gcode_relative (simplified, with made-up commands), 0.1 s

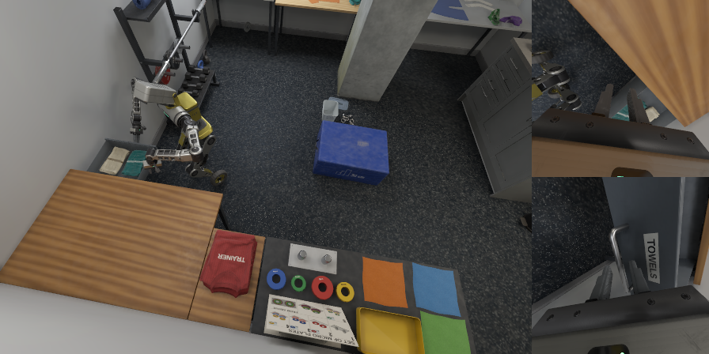R 393 -253 720, 59 45 -67, 53 41 74, 30. L 435 270 921, 26 -16 -95, 91 -30 30, 26. Base. Camera 436 1407 2361, -34 -34 -87, -73 68 2

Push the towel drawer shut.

T1 G91 G1 X3.4 Y2.6 Z-3.8
